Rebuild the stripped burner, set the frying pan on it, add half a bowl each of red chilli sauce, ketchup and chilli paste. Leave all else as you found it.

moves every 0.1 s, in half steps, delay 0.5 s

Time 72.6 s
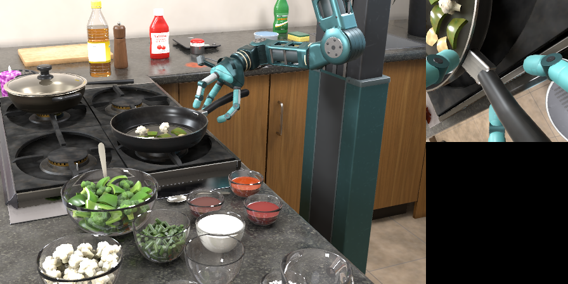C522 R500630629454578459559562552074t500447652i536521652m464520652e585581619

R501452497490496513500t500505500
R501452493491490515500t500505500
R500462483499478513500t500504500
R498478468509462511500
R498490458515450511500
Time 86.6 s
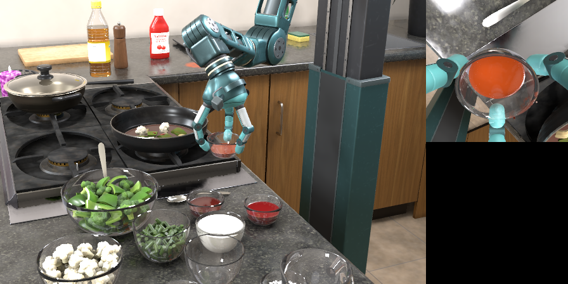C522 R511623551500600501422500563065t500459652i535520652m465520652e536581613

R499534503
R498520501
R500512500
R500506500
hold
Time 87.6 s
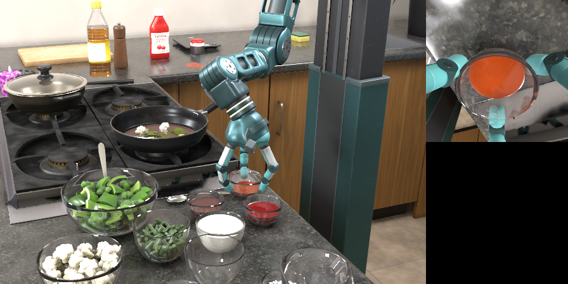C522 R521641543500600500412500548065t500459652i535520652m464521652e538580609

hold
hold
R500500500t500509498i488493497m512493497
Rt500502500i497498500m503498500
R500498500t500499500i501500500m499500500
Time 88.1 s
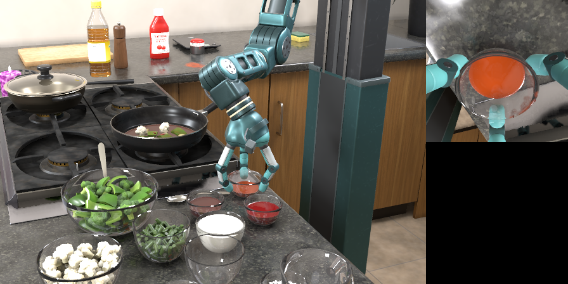C522 R521641543500600500412500548065t500459652i535520652m464520652e538580609

Rt500499500i501501500m499501500
R500496500t500498500i501501500m499501500
R500494500t500498500i502501500m498501500
R500490500t500493500i506503500m494503500
R501488502t500490500i509505500m490506500
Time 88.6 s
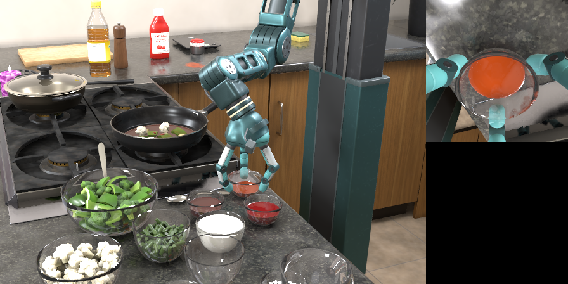C522 R521641543500600500412500548066t500459652i536521652m464521652e538580609

R501478502m492504500
R500466500
R500454496
R503448486500504500500
R512462450502516499500
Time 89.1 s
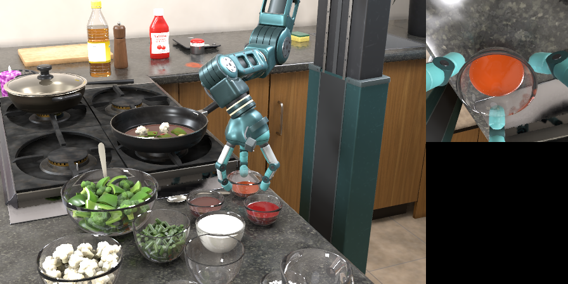C522 R521640543500600500412500548075t500454652i539523652m460523652e538580609

R522478409502528499500
R527488390502534499500
R527488390500536500500
R522490411498530501500
R518490437496522501500
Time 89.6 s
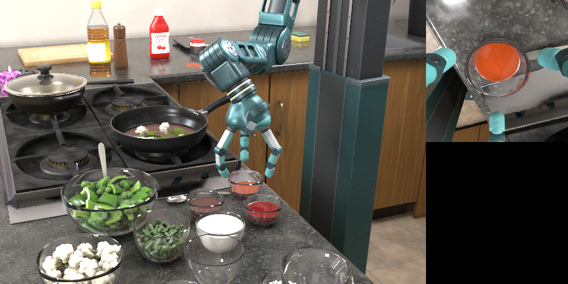C522 R521630542500600500413500549091t500446652i546527652m453527652e538579608

R509494468496512501500
R503498490
hold
hold
hold
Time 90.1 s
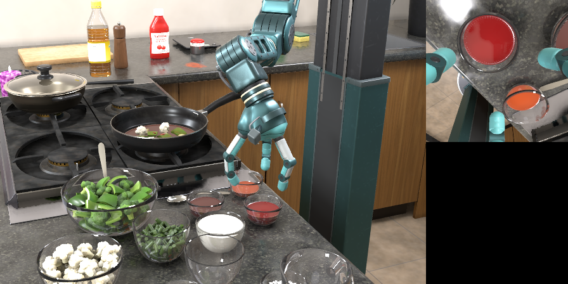C522 R528626517501600502429499571091t500446652i546527652m453527652e538568591

R498510501
R498522501
R498534501
R498540501
R498540501
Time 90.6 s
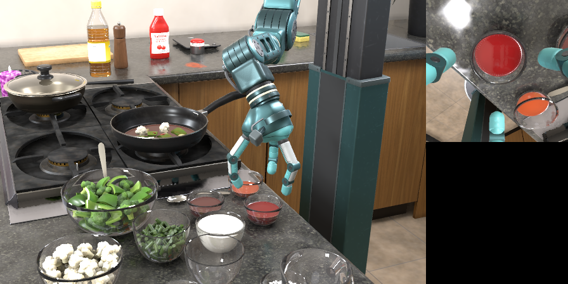C522 R529625513500600500433500575091t500446652i546527652m453527652e539566588

R498536501
R500530500
R500528500t500503500i497498500m503498500
R500522500t500509500i492496500m507496500
R500516500t500512500i489494500m511494500
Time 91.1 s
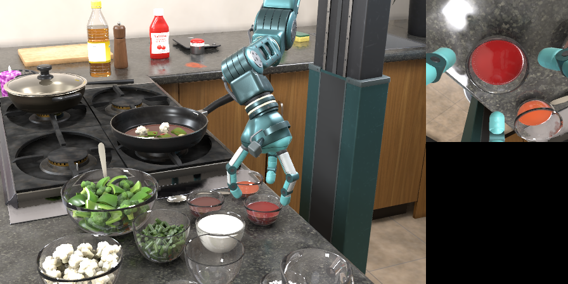C522 R529632513500600500433500574091t500446652i546527652m453527652e538566588

Rt500512500i490494500m510494500
Rt500502500i497498500m503498500
Rt500506499i492495499m508495499
Rt500511497i485492496m514492496
Rt500514496i483490495m516491495
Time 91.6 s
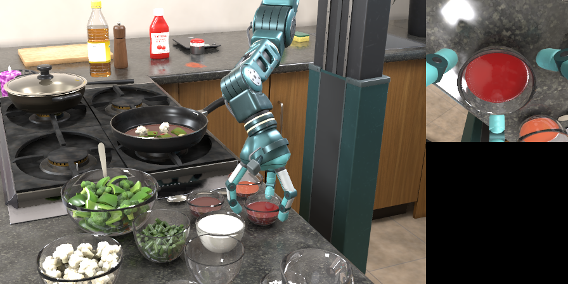C522 R528640513500600500433500574084t500450652i543525652m456526652e538564586

Rt500513497
Rt500512497m515491496
hold
hold
R500494500
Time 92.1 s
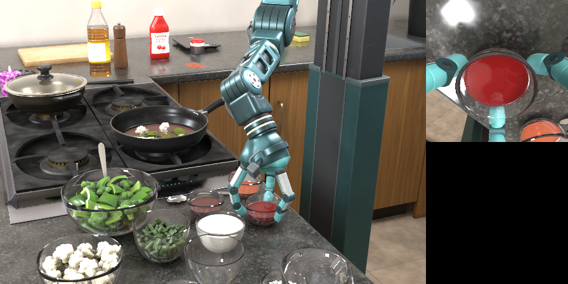C522 R528641513500600500433500574066t500459652i536521652m464521652e537563585

R500486500
R500468500
R499452503500502500500
R491442510
R480442521500502500500
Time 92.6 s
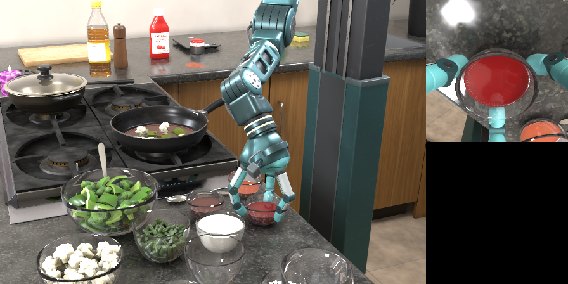C522 R528641513500600500433500574065t500459652i535520652m464521652e537563585

R461452542500504500500
R444462564500508500500
R434470576502512499500
R432470577502512499500
R433470579500514500500
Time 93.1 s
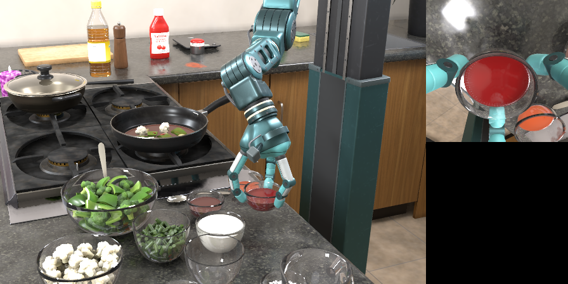C522 R528632513500600500434500575065t500459652i535520652m464521652e538567589

R435470580500518500500
R436472582502520499500
R436472582502520499500
R439476583502524499500
R439478583501526502500
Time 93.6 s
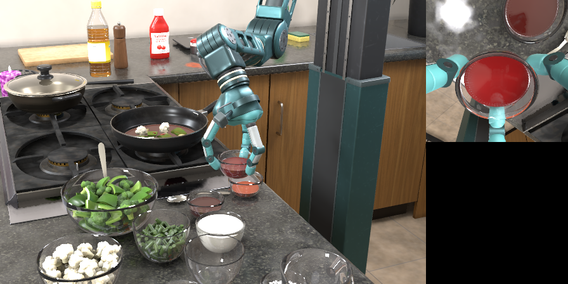C522 R513622529500600500440500580065t500459652i535520652m464521652e534574601

R439480585501528502500
R440482587500528500500
R443488588502530499500
R443494588502532499500
R443502590502534499500
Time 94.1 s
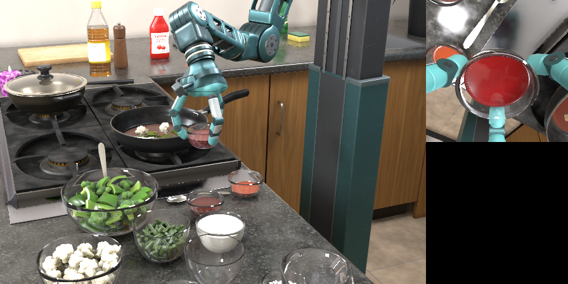C522 R496614551501600499455501590065t500459652i535520652m464521652e530579613

R445510589500534500500
R453516581498532501500
R463518569494528500500
R479516543484516502500
R490512519474506504500
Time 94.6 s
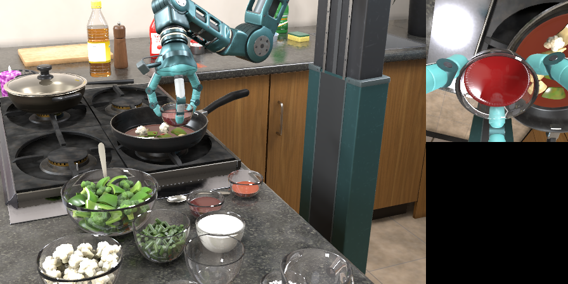C522 R481611574500600499481501598065t500459652i535520652m464521652e527581624

R500510504467502505500i484490495
R501508502467500503500i484489495
R501508502473500502500t500514497i482490495m517490495
R501506502479500502500
hold
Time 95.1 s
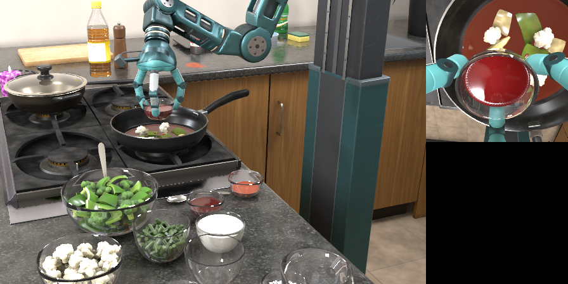C522 R469615593500600493507507600065t500459652i535520652m464521652e528584634

R500500500
hold
R500498500500500500500
R500498500497500499500
R501498502486500502500
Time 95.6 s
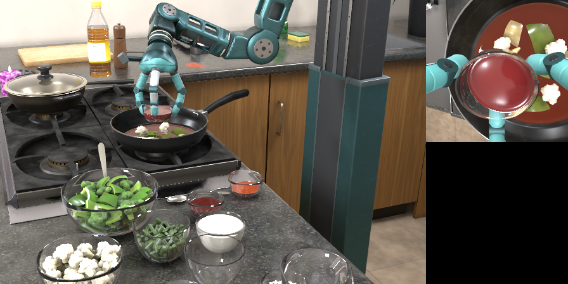C522 R469617593497594467507533594065t500459652i535520652m464521652e534586639

R500496504471500503500
R501496508465500503500
R501496508462500502500
R501494508462500502500
R501492508464500502500
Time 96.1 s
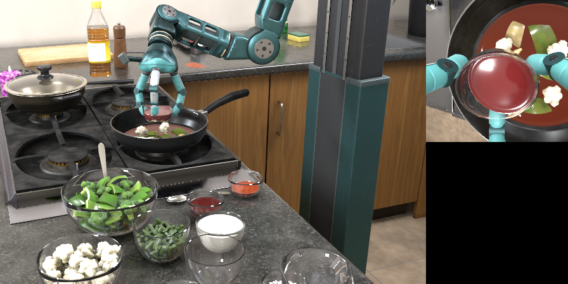C522 R469617593498594465507535594065t500459652i535520652m464521652e534586640

R501492508465500503500
R501494508467500503500
R502496506479500502500
R501496502492500501500
hold
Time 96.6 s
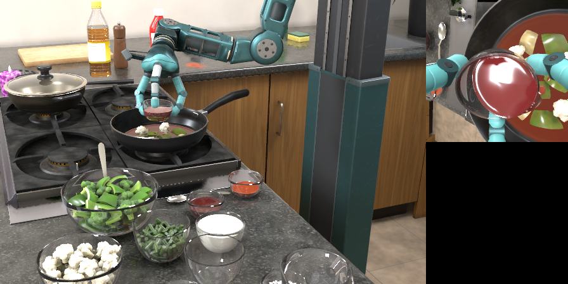C522 R469615594496579439506562579065t500460652i535520652m464521652e538587643

hold
hold
hold
hold
hold
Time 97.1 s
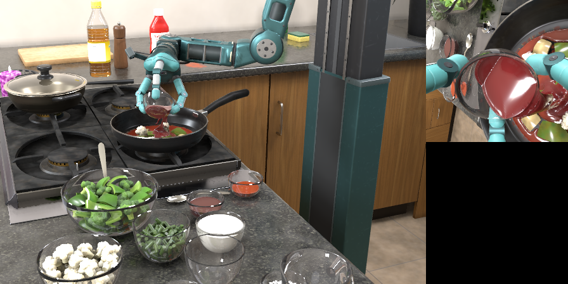C522 R469613595494563422504578562065t500460652i535520652m464521652e539588645

R500500500
hold
hold
hold
hold
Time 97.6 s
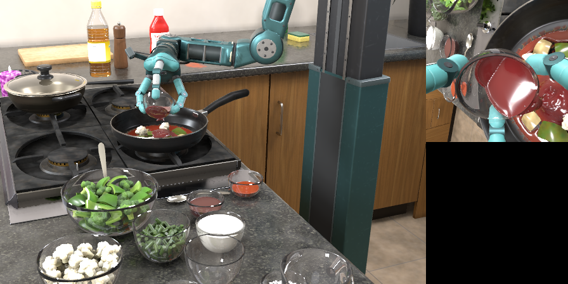C522 R469613595494563422504578563065t500460652i535520652m464521652e539588645

hold
hold
hold
hold
hold
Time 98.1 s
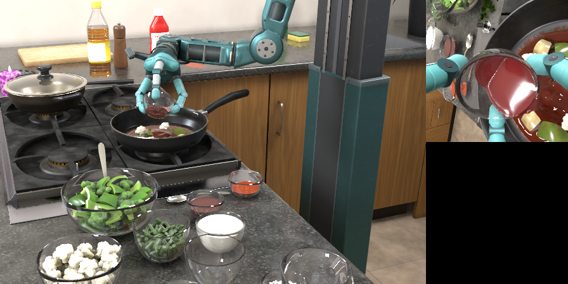C522 R469613595494563422504578563065t500460652i535520652m464521652e539587645

R500502496514500498500
R499506492529500497500
R498506490535500497500
R499506492538500498500
R500504494538500498500
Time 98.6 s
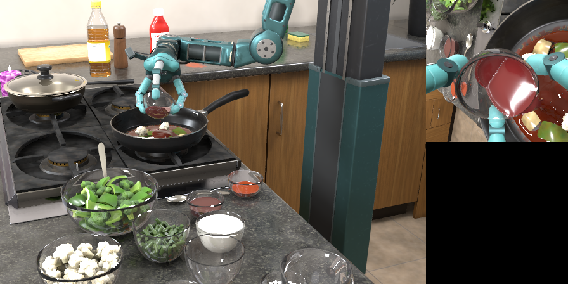C522 R469613595494563422504578563065t500460652i535520652m464521652e539587645

R500502494535500497500
R500502494532500498500
R500500496528500500500
R501498497525500498500
R501494497523500497500
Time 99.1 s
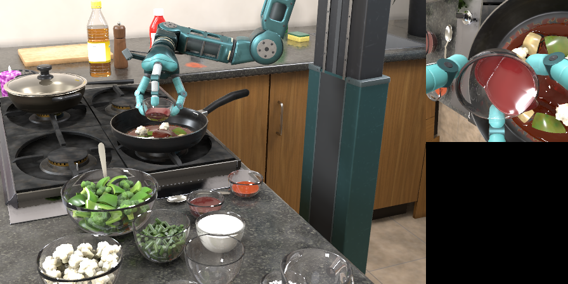C522 R469615593496580440506561579065t500460652i535520652m464521652e538587643

R499492496527500498500
R501490497533500497500
R500488496538500498500
R504488490538498498500
R518484465525486498500
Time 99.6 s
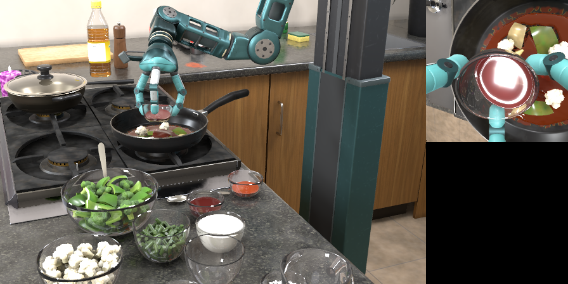C522 R469616593497593465507536593065t500460652i535520652m464521652e535586640

R533480437513476499500
R545482419504468500500
R554486414500466500500
R557494412499466498500
R557500412500466500500
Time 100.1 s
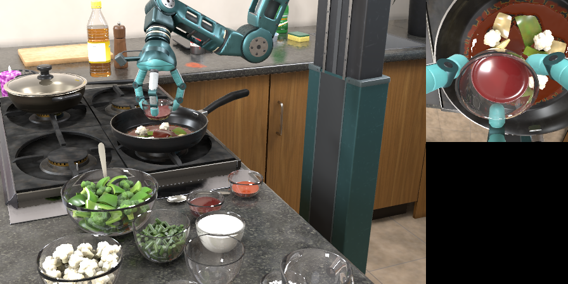C522 R469614592499600494507506600065t500459652i535520652m464521652e528584633

R557508412498468501500
R558514414497470499500
R559516416497472499500
R560520418500476500500
R561522417500478500500
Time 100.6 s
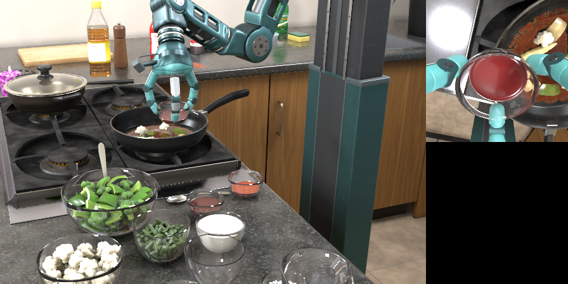C522 R481611573500600500480500598065t500459652i535520652m464521652e527581623

R562524419497478499500
R562526419497480499500
R562526423498482501500
R564526423498484501500
R566528424499486498500
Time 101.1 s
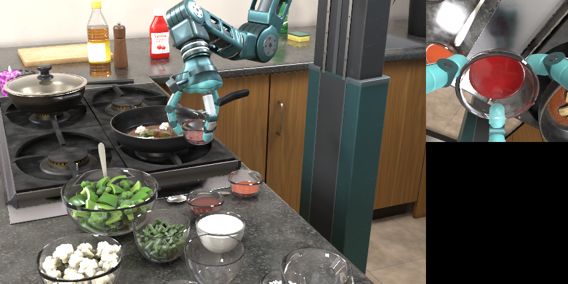C522 R497615550500600500455500589065t500459652i535520652m464521652e530579612

R567528425499488498500
R563528431498492501500
R548534448498494501500
R530540468
R512548487
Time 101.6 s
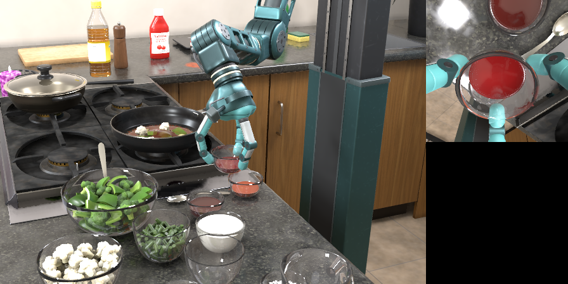C522 R514622528500600500439500580065t500459652i535520652m464521652e534574600

R503550497
R499540503
R498524501
R498514501
R500510500
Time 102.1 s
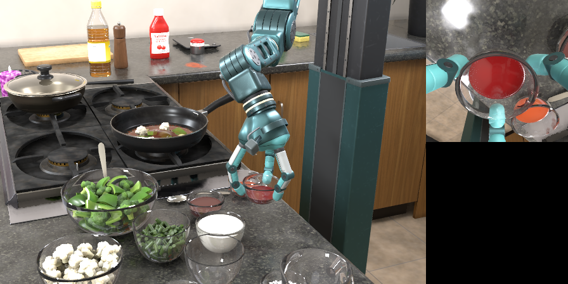C522 R528631513500600501434499575065t500459652i535520652m464521652e538566588

hold
hold
hold
hold
hold
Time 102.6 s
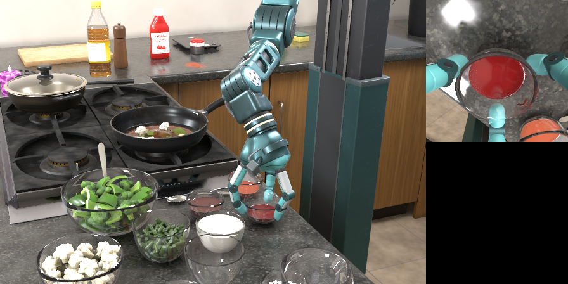C522 R528640513500600500434500575065t500459652i535520652m464521652e538564586

hold
hold
hold
hold
hold
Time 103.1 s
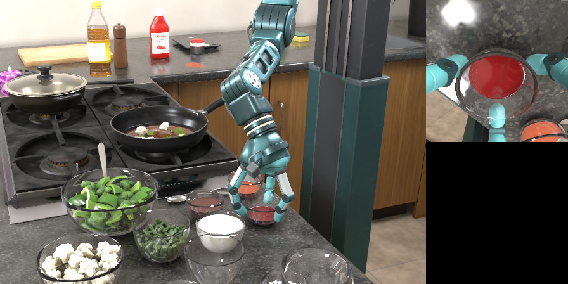C522 R528641513500600500434500575065t500459652i535520652m464521652e537563585

hold
Rt500508499i490494498m510494498
Rt500501500i499499500m501499500
Rt500499500i501500500m499500500
R500496500t500499500i501501500m499501500
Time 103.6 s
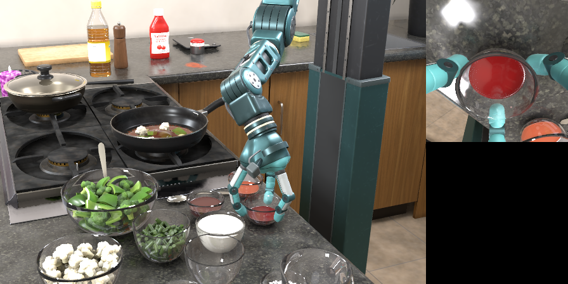C522 R528641513500600500434500575065t500459652i535520652m464521652e537563585

R500494500t500498500i501501500m499501500
R500494500t500498500i502501500m498501500
R499492503t500492500i507504500m493504500
R499486503t500489500i509505500m491505500
R500474500t500492500
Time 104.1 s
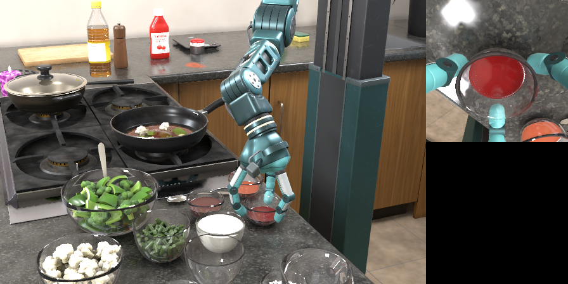C522 R528641513500600500434500575068t500458653i537521652m463521652e537563585

R500462500500498500500
R499454498499492503500
R496454500497484508500
R493466499496468517500
R490482497495454524500
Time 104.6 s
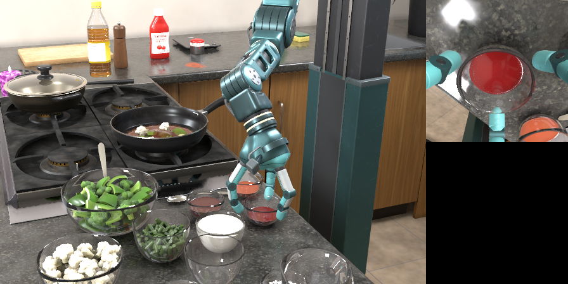C522 R528639513500600500434500575084t500450653i543525653m457525652e538565586

R487490494492446527500
R487494494491442525500
R485494495491442525500
R485494495493442525500
R486494497493442525500
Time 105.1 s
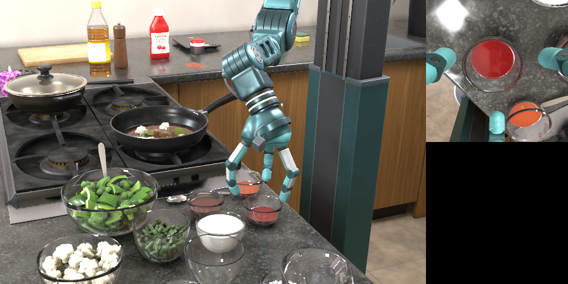C522 R527628512494600497425497566091t500446653i547527652m453527652e539566588

R486492497493440525500
R484494498494440522500
R481494497494440522500
R481494497493440520500
R482494499493440520500
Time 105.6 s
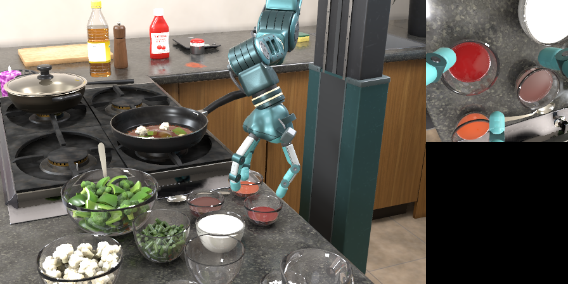C522 R523626511476595481404480521091t500446653i547527652m453527652e540567588

R482492499493440520500
R484494498495444519500
R491496499496464512500
R497498499
hold
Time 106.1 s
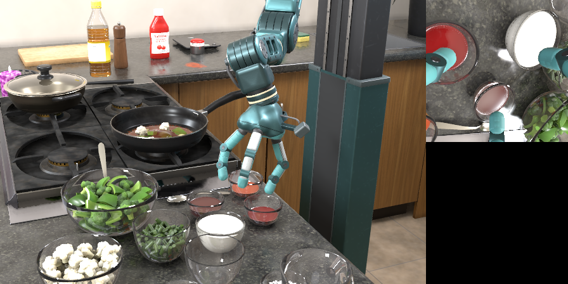C522 R519624509474588460413461471091t500446653i547527652m453527652e540568590

hold
R494498500497476508500
R486494502495450515500
R482494503495440519500
R481496501495440519500
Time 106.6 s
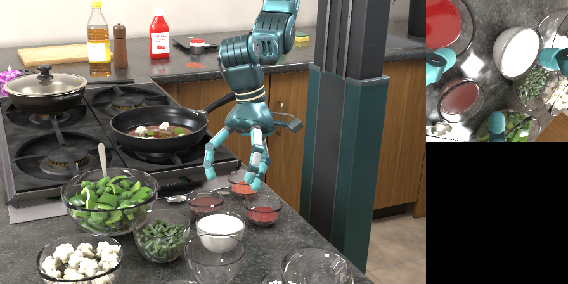C522 R516623509481583447435449444091t500446653i547527652m453527652e538569591

R482498503495440519500
R483498505495438519500
R484498504496438521500
R486498503496440523500
R485498506496440523500
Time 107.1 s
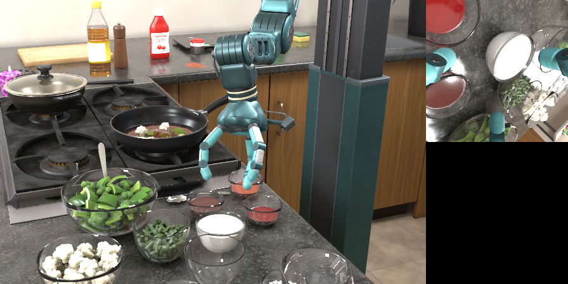C522 R514622508489580441458442430091t500446653i547527652m453527652e537569592

R486500508499440524500
R488502507501442523500
R490502506502442525500
R488502507502442527500
R488502507504442526500
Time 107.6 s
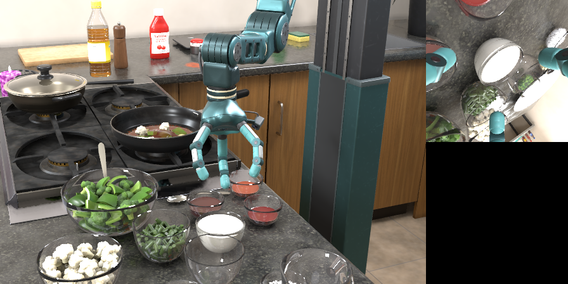C522 R510621509510577437512436424091t500446653i547527652m453527652e534568592

R490502506506442526500
R490502506507442527500
R490504506509442527500
R491504506509444529500
R491504506511444528500
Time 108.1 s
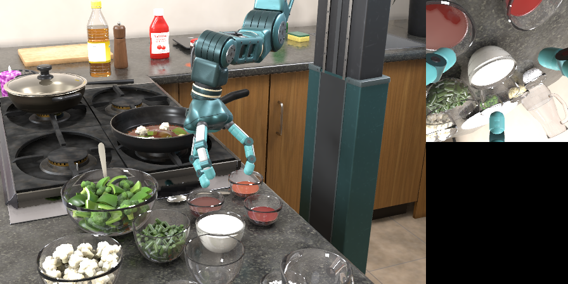C522 R507622511524581447563445445091t500446653i547527652m453527652e533567592

R491506506514444529500
R491504506514444529500
R491504506516446528500
R491504506516446528500
R491504506516448528500
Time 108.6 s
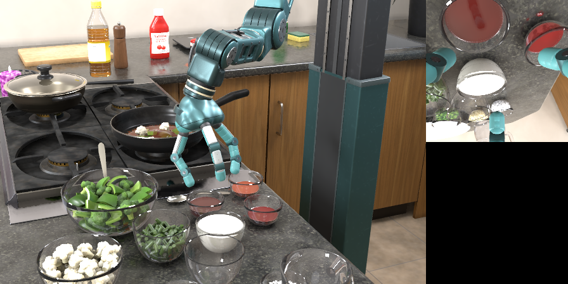C522 R504623514526591467593467484091t500446653i547527652m453527652e533566590

R495504504514458524500
R497504503511470517500
R499502503506484509500
R499502503501494504500
hold
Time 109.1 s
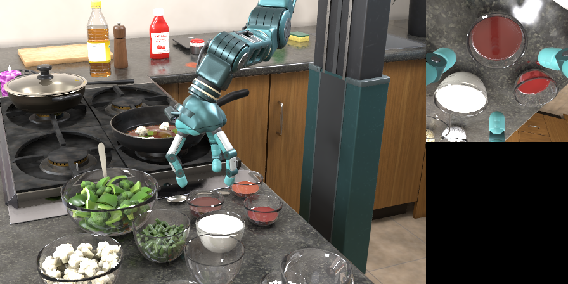C522 R501624516512599490595491531091t500446653i547527652m453527652e535565588

hold
R501510502
R499522503
R500534504
R498540505
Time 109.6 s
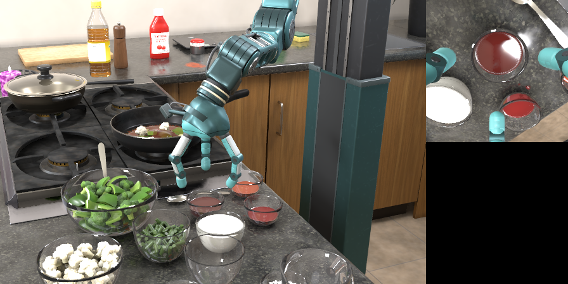C522 R500625517500600500585500552091t500446653i547527652m453527652e537566588

R500540504
R499534503
R500530500
R500528500t500503500i498499500m503499500
R500522500t500508500i493496500m507496500
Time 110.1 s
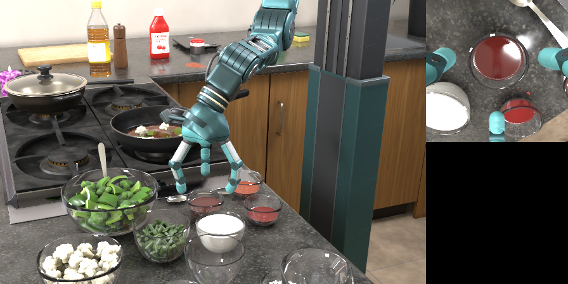C522 R499629517500600500585500552091t500446653i547527652m453527652e537566588

R500514500t500512500i490494500m511494500
R500508500t500512500i490494500m510494500
Rt500502500i497498500m503498500
Rt500505499i493496499m507496499
Rt500510497i487493496m514492496
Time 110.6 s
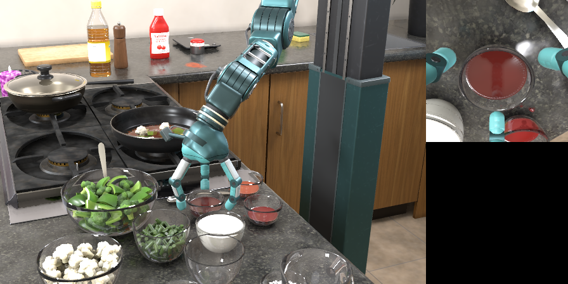C522 R499639518500600500585500552091t500447653i547527652m453527652e537565587

Rt500513497i484491496m516490496
hold
hold
R500492500
R500484500
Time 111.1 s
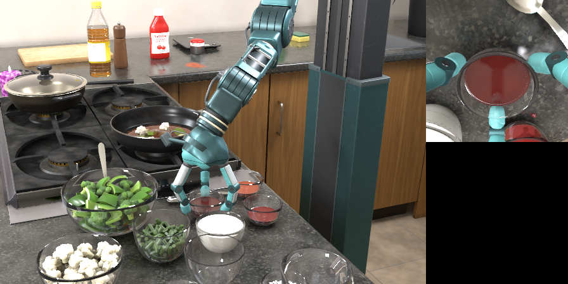C522 R499641518500600500585500552070t500457653i538522653m462522652e537564587

R500468500
R499452503
R495442509500504500500
R487442522500510500500
R472450548500522500500
